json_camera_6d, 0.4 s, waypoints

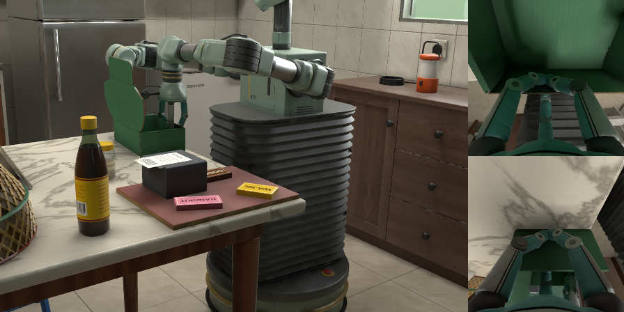R -338 -87 1826, 14 99 -1, 99 -14 -1, 13, tips 0 -2 147, 6 4 149, -29 17 146. L -191 -84 1735, -3 96 28, -87 -16 46, 0, tips 0 5 145, 6 -3 145, -8 -5 145. Base. Camera 453, 2 -96 -27
{"right": {"position": [-0.338, -0.087, 1.826], "rotation": [0.009, 0.010, 1.000, 0.990, -0.142, -0.008], "gripper": 0.013, "thumb": [0.000, -0.002, 0.147], "index": [0.006, 0.004, 0.149], "middle": [-0.029, 0.017, 0.146]}, "left": {"position": [-0.191, -0.084, 1.735], "rotation": [-0.488, 0.228, -0.843, -0.872, -0.161, 0.462], "gripper": 0.000, "thumb": [0.000, 0.005, 0.145], "index": [0.006, -0.003, 0.145], "middle": [-0.008, -0.005, 0.145]}, "base": [0.000, 0.000, 0.000]}

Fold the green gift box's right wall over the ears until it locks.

{"right": {"position": [-0.336, -0.086, 1.824], "rotation": [-0.003, -0.089, 0.996, 0.996, -0.087, -0.005], "gripper": 0.027, "thumb": [0.000, 0.025, 0.128], "index": [-0.030, -0.017, 0.117], "middle": [-0.004, 0.002, 0.133]}, "left": {"position": [-0.190, -0.075, 1.737], "rotation": [-0.492, 0.231, -0.840, -0.870, -0.155, 0.467], "gripper": 0.028, "thumb": [0.000, -0.016, 0.130], "index": [-0.021, 0.012, 0.121], "middle": [0.021, 0.013, 0.121]}, "base": [0.000, 0.000, 0.000]}
